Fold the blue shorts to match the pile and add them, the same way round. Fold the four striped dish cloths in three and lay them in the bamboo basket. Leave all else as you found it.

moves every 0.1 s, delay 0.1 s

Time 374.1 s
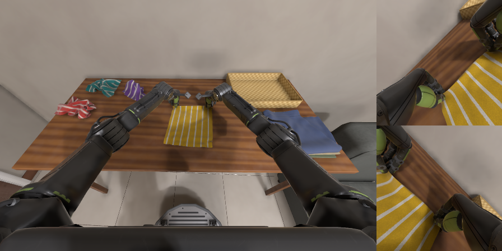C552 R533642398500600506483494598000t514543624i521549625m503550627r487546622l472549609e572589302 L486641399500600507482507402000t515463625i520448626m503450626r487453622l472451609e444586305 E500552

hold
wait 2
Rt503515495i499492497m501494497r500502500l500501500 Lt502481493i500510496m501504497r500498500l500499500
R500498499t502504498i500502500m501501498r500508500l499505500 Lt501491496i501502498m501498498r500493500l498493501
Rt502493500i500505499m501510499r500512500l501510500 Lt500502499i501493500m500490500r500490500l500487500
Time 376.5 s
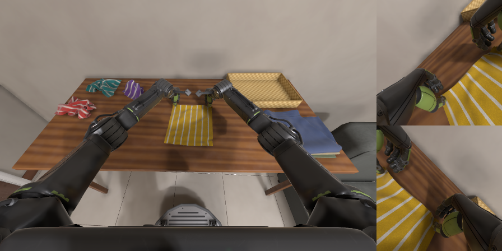C552 R533637399500600507483493598016t515531624i521562625m504563625r487563622l472565609e572588303 L486636399500600507482507402017t515469624i521437625m504437625r487437622l472435609e443585305 E500552

R500488499 L500488499
R501492499e502494503 L500492498
hold
L499498499
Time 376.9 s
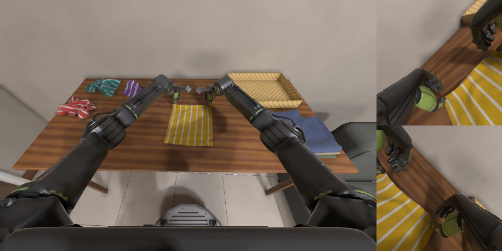C552 R533633399500600507483493598016t515531624i521562625m504563625r487563622l472565609e574586303 L486632399500600507482507402017t515469624i521437625m504437625r487437622l472435609e442583306 E500552

hold
hold
hold
R499498494t500494500i500506500m500506500r500506500l500506500 L499498494t500506500i500494500m500494500r500493500l500493500
R499497488500501500500t500489500i500511500m500510500r500511500l500510500 L498498489t500511500i500490500m500490500r500489500l500489500
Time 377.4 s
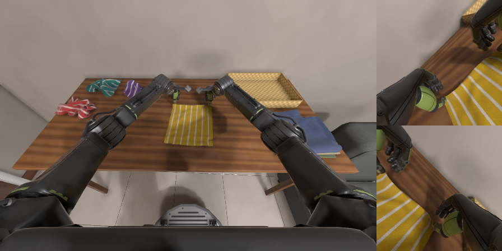C552 R533633399500600507483493598016t515531624i521562625m504563625r487563622l472565609e574586303 L486632400500600507482507402017t515469624i521437625m504437625r487437622l472435609e442583306 E500552

R499496480499502500500m500509500l500509500 L497498482499500500500t500509500m500491500e483505495
R499495474499503500500 L497497476498501499500
R499496469498503500500 L496497472
R499497468498503500500 L496498470498501500500
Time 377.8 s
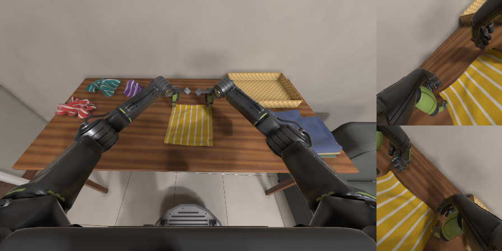C552 R533632391500600506486494599037t515521624i521573625m504573625r487574622l472575610e580589300 L485631393500600506481506402036t515479624i521428625m504427625r487427622l472425609e435586304 E500552

R498498469498503501500 L496498471498501500500
R498499469 L496499472
R499500469499502500500 L497501471498501500500
R499502470499502500500 L497502471
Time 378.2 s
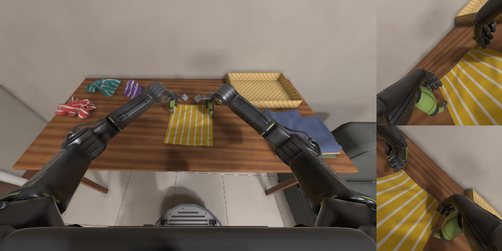C552 R532631378499600504489496599038t515521624i521573625m504573625r487574622l472575609e587593295 L483631381501600505481505402037t515479624i521427625m504427625r487426622l472425609e425590299 E500552

R498505470498502500500 L496505472
R498509470e509506489 L496509472499501500500e485506488
R498512471499501500500 L497512473498501500500
R499512474499501500500 L497512475498501500500
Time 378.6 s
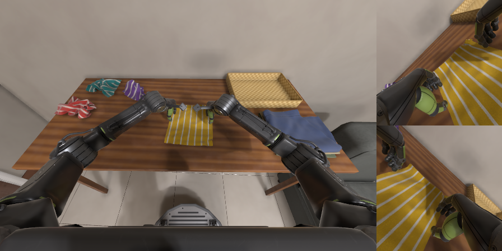C552 R532634365499600503492497600038t515521624i521573625m504573625r487574622l472575609e592597289 L482634369501600503479503402037t515479624i521427625m504427625r487426622l472425609e418594293 E500552

R499510480498501500500 L498510480
R499506487 L498506487
L499503494
R501500498
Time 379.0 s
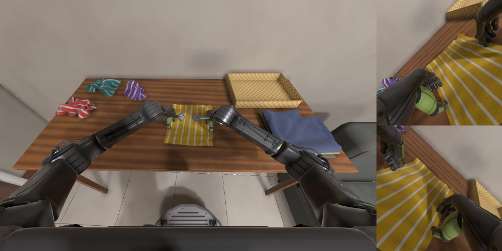C552 R531638357499600501494499600038t515521624i521573625m504573625r487574622l472575609e594601285 L481639361501600502479502402037t515479624i521427625m504427625r487426622l472425609e414597289 E500552

R501499499
hold
R500500499 L501499499
R500504499501500499500 L501503499
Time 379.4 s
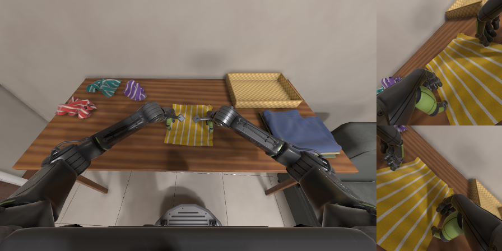C552 R531639356499600501494499600038t515521624i521573625m504573625r487574622l472575609e594601285 L481639360501600501479501402037t515479624i521427625m504427625r487426622l472425609e414597289 E500552

R500508499 L501507499
R500506499 L501505499
L500501500
R500499499
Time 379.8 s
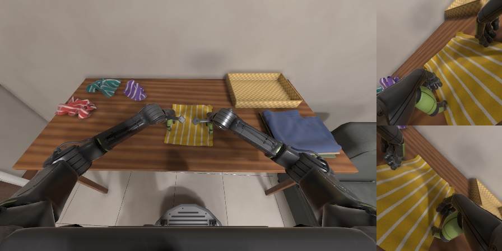C552 R531642356500600502494499600038t515521624i521573625m504573625r487574622l472575609e594602284 L481641360501600501479501402037t515479624i521427625m504427625r487426622l472425609e415598289 E500552

L500499499
L500499499500500501500
R500500500 L500500499
R500502500500501500500 L500502499
R500503499 L500504499
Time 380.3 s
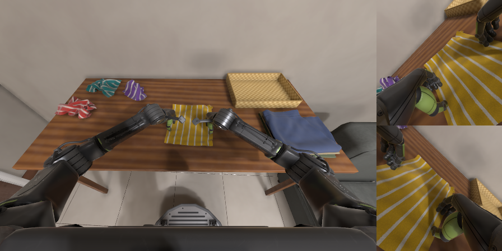C552 R531642357500600502494498600038t515521624i521573625m504573625r487574622l472575609e594602284 L481642360500600501479501402037t515479624i521427625m504427625r487426622l472425609e415598289 E500552

R500504499 L499504499
R500504499 L499504499
R500504499 L499504499
R500499499 L501497499
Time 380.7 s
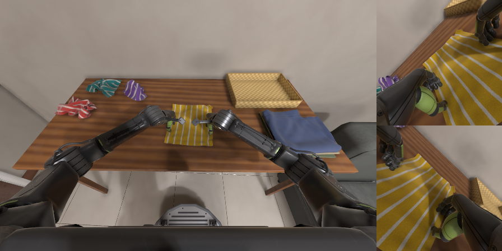C552 R531643357500600502494498600038t515520624i521573625m504573625r487574622l472575609e594602284 L481644361500600501478501402037t515479624i521427625m504427625r487426622l472425609e415598288 E500552

hold
hold
hold
hold
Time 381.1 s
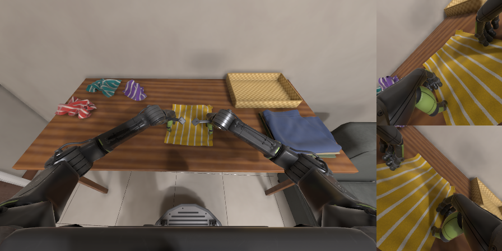C552 R531643357500600501494499600038t515520624i521573625m504573625r487574622l472575609e594602284 L481643360500600501478501402037t515479624i521427625m504427625r487426622l472425609e415598288 E500552

hold
R500500499 L499500499
R500501499t501500500 L499501499
R500502499 L500502500
R500503499 L500502500
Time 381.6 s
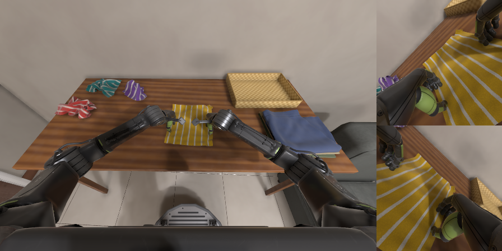C552 R531643357500600502494498600038t515520624i521573625m504573625r487574622l472575609e594602284 L481644360500600501479501402037t515479624i521427625m504427625r487426622l472425609e415598288 E500552

L500502499
L500503499
hold
hold
Rm500501500
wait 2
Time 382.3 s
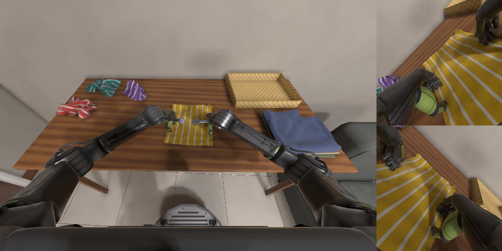C552 R531643357500600501494499600038t515520624i521573625m504573625r487574622l472575609e593602284 L481644361500600501479501402037t515480624i521427625m504427625r487426622l472425609e416599289 E500552

Rt501501501
R500503499499500500500i499500500
hold
Rm500501501 Lt501500501
Rt502501500
Lm501499501
R500503498
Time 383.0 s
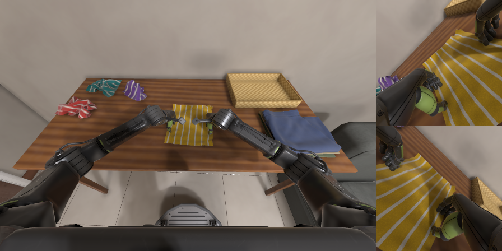C552 R531643357500600501494499600038t515521625i521573625m504573625r487574622l472575609e593602285 L481644361500600501478501402037t515480625i521427625m504427625r487426622l472425609e416599289 E500552

hold
Lm500499500
Rt502500499
hold
Rt500506500i501495500m500495500r500494500l500496500 Lt501493499i500504500m499505500r500505500l501506500
Rt499504500
Rt499504500i500495500m500495500r500494500l500496500 L500503499500500500500t500493500i500504501m500505500r500505500l500505500
Rt499504500i500495500m500495500r500494500l500495500 Li500504500m500505500r500505500l500505500
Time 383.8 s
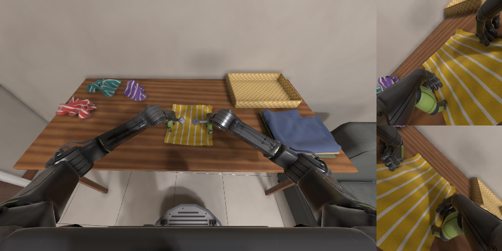C552 R531643357500600501494499600031t516523624i521570625m504570625r487569622l472572609e593602284 L481644361500600501478501402031t515476624i521430625m504431625r487430622l473429609e416599289 E500552

Ri500495500m500495500r500494500l500495500 Lt500496500i500505500m500505500r500505500l500505500
R501503499t500504500i500495500m500495500r500494500l500494500 Lt500494500i500506500m500505500r500506500l500505500
Rt500505500i500495500m500495500r500494500l501494500 L499503499t500494500i500505500m500505500r500506500l500505500
Rt500506500i500495500m500495500r500494500l501494500 Lt501494500i500506500m500505500r500506500l500505500
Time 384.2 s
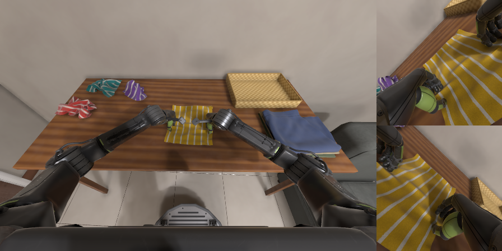C552 R531643357500600501494499600023t515525625i521564625m504564625r487562622l472566610e593602285 L481644361500600501478501402022t515473625i521436626m504436625r487437622l472435609e416598289 E500552

Rt500506500i500495500m500495500r500494500l500494500 L499503499t501493499i500506500m500505500r500506500l500505500
Rt500506500i500495500m500495500r500494500l500494500 Lt501492499i500506500m500505500r500506500l500505500
Rt500507500i500494500m500495500r500494500l500494500 Li500506500m500505500r500506500l500505500
Rt500507499i500494500m500495500r501494499l500494500 Lt500495500i500506500m500505500r500506500l500505500
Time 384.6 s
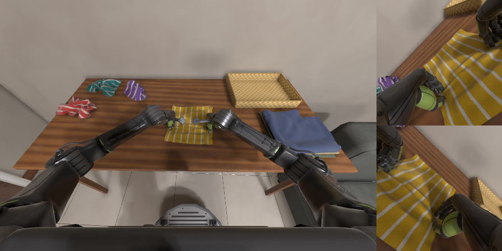C552 R531643357500600501494499600013t515530625i521558626m504557625r487554622l472558610e593602285 L481644361500600501478501402008t515466625i521443626m504443625r487444622l472442609e416599289 E500552

R500503499t500508499i500494500m500495500r501494499l500494500 Lt500495500i500507499m500506500r500506500l500505500
Rt500508499i500494499m500495500l500494499 Lt500494500i500508498m500506500r500505499l500505500
Ri500494498m500495500 Lt500497499m500506499l501505500
Rt500503500i500497499m500497500 Lt500491497m500503498
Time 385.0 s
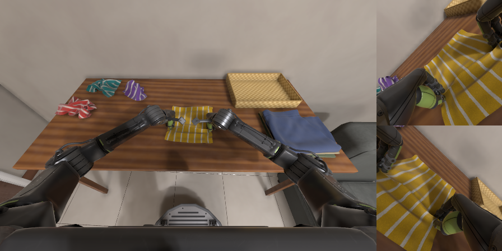C552 R531643357500600501495499600000t515537625i521551626m504551625r488547621l472550609e593602284 L481644361500600501478501402001t515465626i522448626m504448626r487452622l472448609e416598289 E500552

Rt501509497i499494498m500498499 Lt501483495i499508497m501505497
Rt502516495i498490497m501496498 Lt502477492i498510496m501506497
Rt502520492i498488495m501495497 Lt502477492i498510496
hold
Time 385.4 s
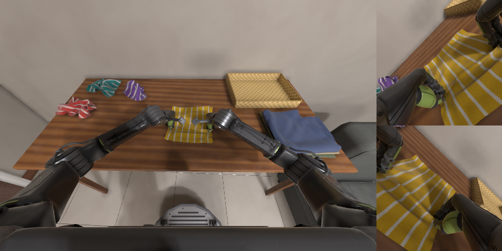C552 R531643357500600501494499600000t515537625i521550626m504550626r488546621l472549609e593602284 L481644361500600501478501402000t515464625i522452625m504449626r487453621l473451609e416599289 E500552

hold
hold
hold
hold
hold
R501503499
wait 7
R501504498
hold
R501503498
hold
hold
R501498499 L499499499
R501492500 L499492499
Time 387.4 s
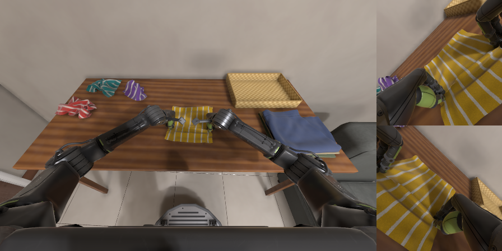C552 R531643357500600501494499600000t514537625i520549625m505549625r488546621l472549609e593602284 L481644361500600501478501402000t514463625i521452625m504449626r487453621l473451609e416599289 E500552

R500481502502499500500 L499481500501499500500
R500471503 L499470502502499500500
R500466504502498500500 L500465502502499500500
R500465506503498500500 L501464504503499500500
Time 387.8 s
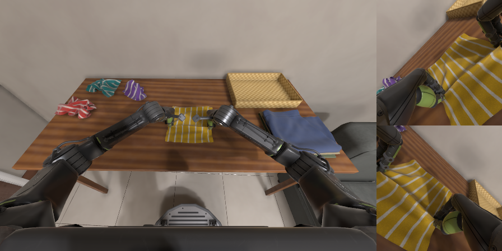C552 R532636357500600502494498600000t514537625i520549625m505549625r488546621l472549609e594600285 L481637361500600502479502402000t514462625i521452625m504450626r487453621l473451609e415596289 E500552

R500465507503498500500 L501465505503499500500
R500466508503499500500 L501465505503499500500
R500466509503498500500 L500466506503499500500
R500466511504498499500e500484512 L500466507504499500500e501485510
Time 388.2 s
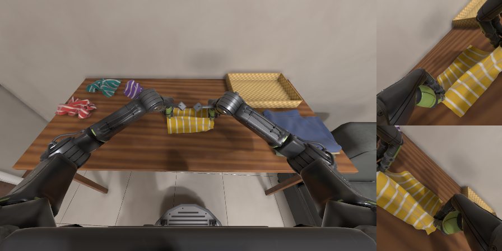C552 R532622361500600506491494599000t514537625i520549625m505549625r488546621l472549609e594595289 L481622363500600506481506402000t514462625i521452625m504450626r487453621l473451609e415592293 E500552

R500466513504498500500 L500467509504499500500i499508497
R500467513504497500500 L500467510504499500500
R500467513505497500500 L500467510504499500500
R500467513505498500500 L500467511505499500500m501507497
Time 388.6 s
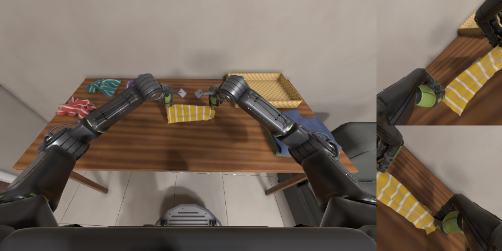C552 R532608366500599512487488599000t514537625i520549625m505549625r488546621l472549609e594589294 L481608368500599512482512402000t514459624i522453625m504449626r487453621l473451609e416586297 E500552

R500467513505499500500 L501468511505499500500
R500467513506499500500 L501467511506499500500
R500467513507499500500 L500467511507500500500
R500467512507500500500 L499467511507500500500
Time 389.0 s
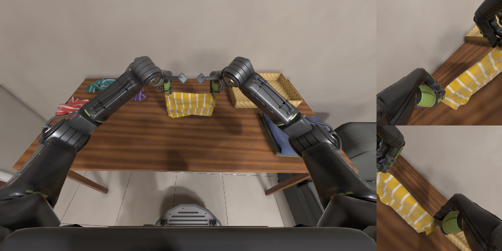C552 R532594373500598520485481597000t514537625i520549625m505549625r488546621l472549609e592583298 L482594373500598519484519403000t515459624i522452625m505449626r487453621l473451609e418580301 E500552

R500467512507500500500 L500467512507500500500e502484507
R499468513508500500500 L500467513508500500500
R499469513508500500500 L500469513507500500500
R500472511506500500500e497485507 L500472512506500500500
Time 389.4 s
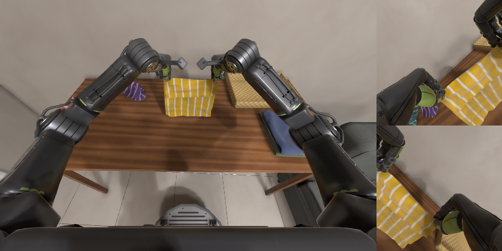C552 R532580379500595530485470594000t514537625i520549625m505549625r488546621l472549609e591578302 L481580379500595530484530406000t515459624i522452625m505449626r487453621l473451609e419574304 E500552

R501478508505500500500 L501478509505500500500
R501485505504500500500 L500485505504500500500
R500492502 L500492501
hold
